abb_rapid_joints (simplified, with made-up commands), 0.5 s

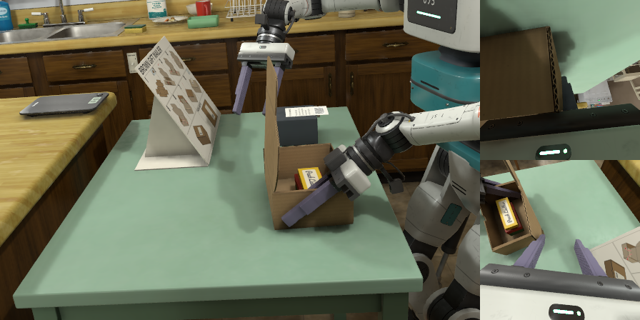R joints 81 52 -80 111 -102 56 14, 535 -105 152, 42 47 -78, 73 -68 -2, 70. L joints 68 59 -102 120 6 -52 87, 544 210 28, 79 -14 -60, 17 98 0, 9. Torso joints 337. Base. Camera 802 1156 557, -16 -91 -38, -97 21 -8
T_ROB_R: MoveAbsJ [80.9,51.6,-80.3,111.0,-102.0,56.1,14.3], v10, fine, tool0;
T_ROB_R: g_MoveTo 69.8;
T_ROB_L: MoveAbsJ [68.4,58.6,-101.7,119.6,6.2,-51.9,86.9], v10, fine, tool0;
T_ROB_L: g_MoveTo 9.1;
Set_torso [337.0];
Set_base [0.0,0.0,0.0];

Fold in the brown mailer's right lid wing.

T_ROB_R: MoveAbsJ [73.7,50.1,-76.5,105.0,-84.5,46.8,-18.6], v150, fine, tool0;
T_ROB_R: g_MoveTo 70.2;
T_ROB_L: MoveAbsJ [67.7,58.4,-101.7,119.2,4.9,-52.6,87.8], v10, fine, tool0;
T_ROB_L: g_MoveTo 0.0;
Set_base [0.1,0.1,0.0];
